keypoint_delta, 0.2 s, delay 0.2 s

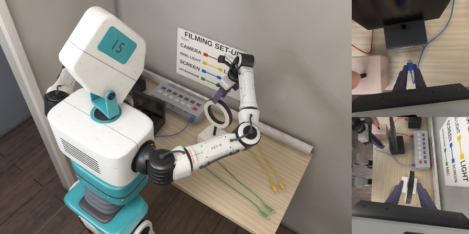R 218 946 1037, -24 94 24, 70 0 71, 48. L -176 1218 1041, 12 97 21, 87 0 -49, 20. Base. Camera 2049, 2 72 69, 100 -2 0

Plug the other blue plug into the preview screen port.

R500500500 L518499529491501505507501495 B500500500
